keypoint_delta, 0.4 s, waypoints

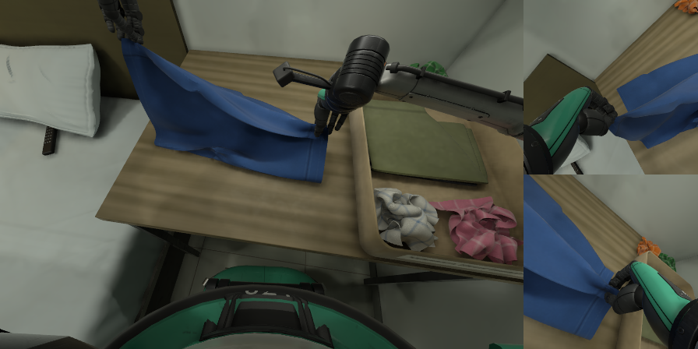R 131 371 329, -2 99 -11, 22 11 97, 2, tips 15 42 122, 17 60 125, 4 59 125, -12 54 122, -28 56 109. L -261 219 439, -4 99 -14, -25 -14 -96, 0, tips 16 -53 119, 21 -57 126, 4 -50 123, -12 -48 122, -28 -50 109. Base. Head 2 52. Camera 1253, -1 87 49, 100 1 0

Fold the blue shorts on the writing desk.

R506511514498498493496499484t505528484i502480492m500491496r500500500l500501500 L510530536501502506501501506t504479487i499523490m501506497r500499500l500500500 B500500500
